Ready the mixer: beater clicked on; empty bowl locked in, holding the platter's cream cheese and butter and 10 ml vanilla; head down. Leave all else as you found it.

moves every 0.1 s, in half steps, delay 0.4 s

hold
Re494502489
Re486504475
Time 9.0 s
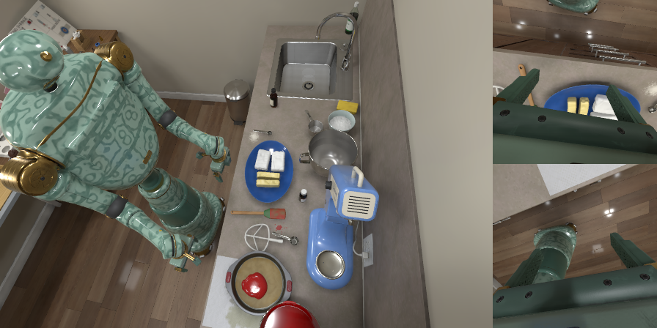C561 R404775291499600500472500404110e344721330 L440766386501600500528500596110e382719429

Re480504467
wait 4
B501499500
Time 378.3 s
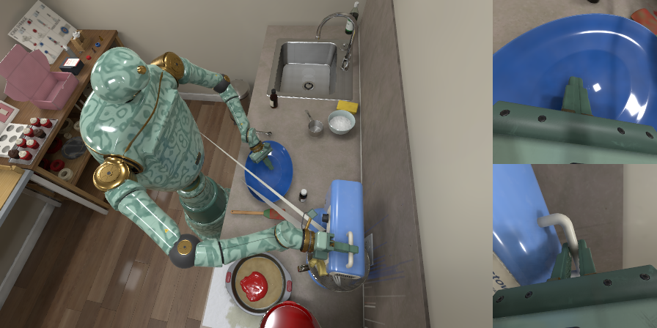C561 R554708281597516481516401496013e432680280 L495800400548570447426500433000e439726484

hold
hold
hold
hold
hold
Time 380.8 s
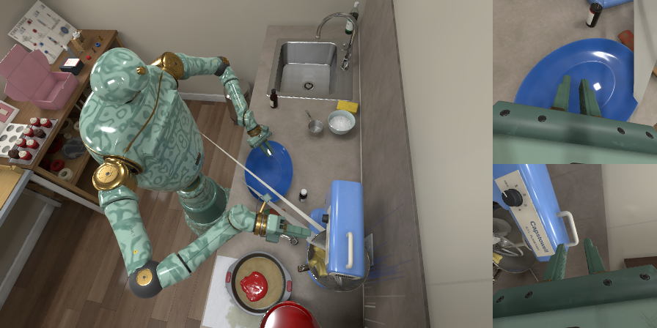C561 R516699295596518480517402496030e408674262 L494772412548571448426500433025e440710503

L498450540
L499482516
hold
hold
hold
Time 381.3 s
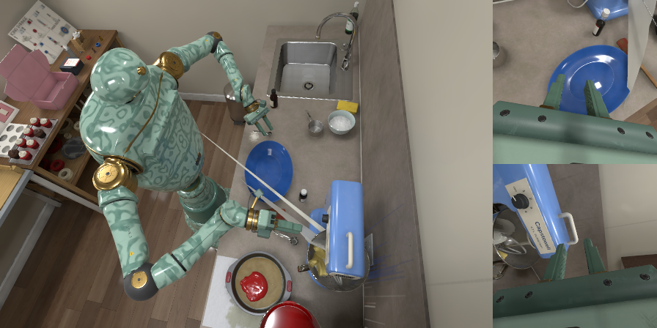C561 R514698296596518480517402496030e407674261 L493753428548571448426501433033e434690517

hold
hold
hold
hold
hold
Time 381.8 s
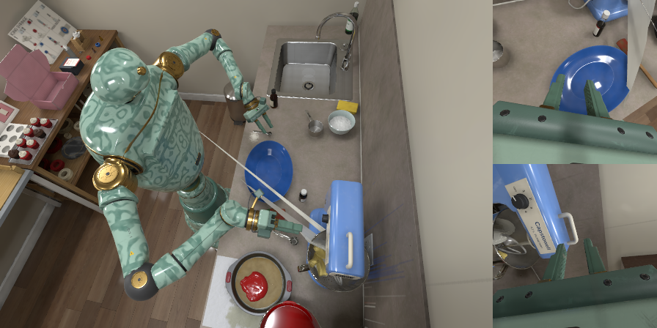C561 R514699296596518480517402496030e407674261 L493752429548571448426501433033e434690517

hold
hold
hold
hold
hold
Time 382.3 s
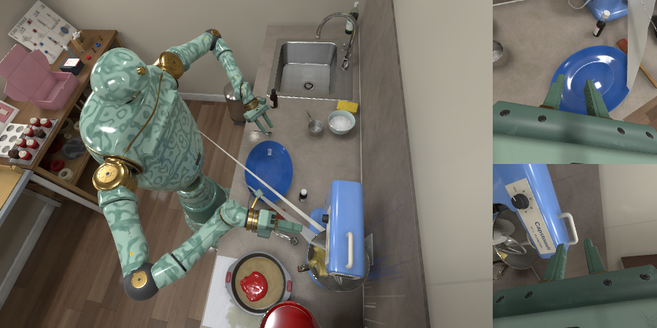C561 R514698296596518480517402496030e407674261 L494752429548571448426501433033e434690517

hold
hold
hold
hold
hold
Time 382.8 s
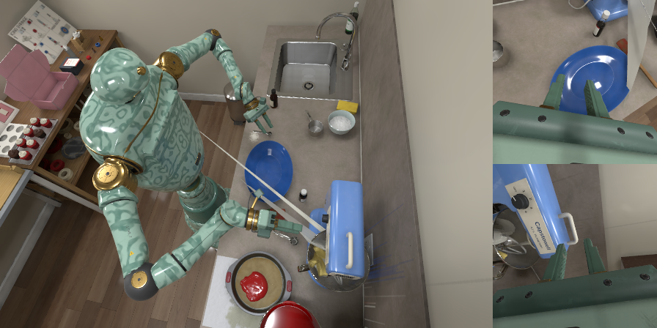C561 R514699296596518480517402496030e407674261 L493753429548571448426500433033e434690517

hold
hold
hold
hold
hold
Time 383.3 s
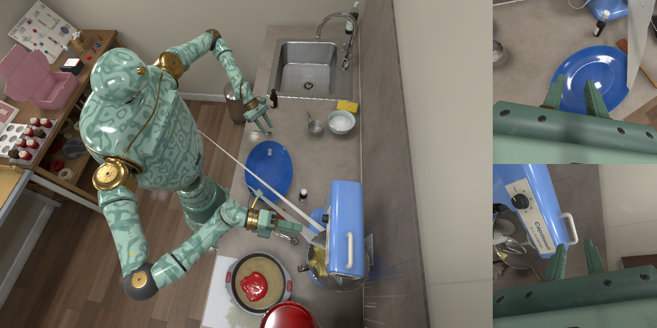C561 R514699296596518480517402496030e407674261 L493752429548571448426501433033e434690517

hold
hold
hold
hold
hold
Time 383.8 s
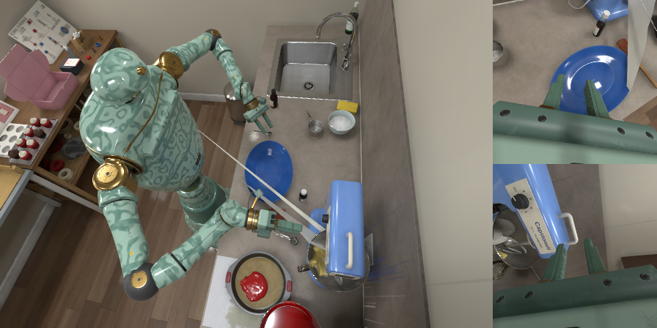C561 R514699296596518480517402496030e407674261 L493753429548571448426500433033e434690517

hold
hold
hold
hold
